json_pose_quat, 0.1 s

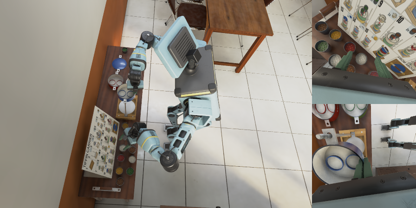R 438 33 239, 0 -1 -100, -99 -15 0, 3. L 489 386 124, 50 30 -81, 50 -87 -1, 67. Base. Camera 383 841 1586, -7 -47 -88, -99 -4 10
{"right": {"position": [0.438, 0.033, 0.239], "rotation": [0.003, 0.758, -0.652, 0.002], "gripper": 0.003}, "left": {"position": [0.489, 0.386, 0.124], "rotation": [0.082, -0.920, -0.245, -0.294], "gripper": 0.067}, "base": [0.000, 0.000, 0.000]}

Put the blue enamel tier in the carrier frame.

{"right": {"position": [0.439, 0.033, 0.195], "rotation": [0.001, 0.758, -0.652, 0.002], "gripper": 0.000}, "left": {"position": [0.489, 0.386, 0.125]}}
